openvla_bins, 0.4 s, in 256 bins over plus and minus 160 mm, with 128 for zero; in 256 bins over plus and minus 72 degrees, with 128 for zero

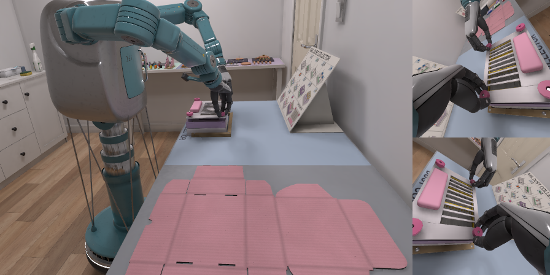R 57 -93 1063, 5 92 38, 64 -33 70, 17, tips 12 31 124, 24 63 125, 7 63 124. L 76 -173 1246, 6 92 39, -44 -32 83, 17, tips 15 -32 123, 24 -63 125, 6 -65 125. Base. Camera 418, -6 -92 -39

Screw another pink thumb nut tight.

129 128 128 130 161 142 7 129 123 131 128 131 130 128 131 130 129 128 128 130 160 141 4 128 127 127 128 128 128 128 128 128 128 128 128
